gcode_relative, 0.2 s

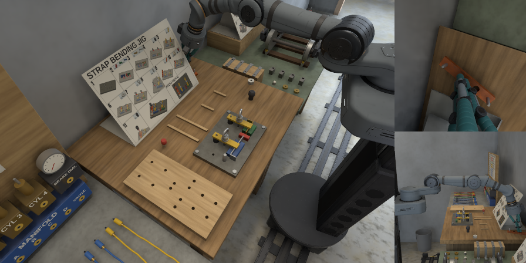R 793 -153 25, 30 -6 -95, -65 -74 -16, 3. Base. Camera 355 756 741, 25 -58 -77, -93 -37 -2

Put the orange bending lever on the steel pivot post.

G91 G1 X-11.3 Y0.6 Z-1.2 A0.0 B0.0 C0.0 S6.6
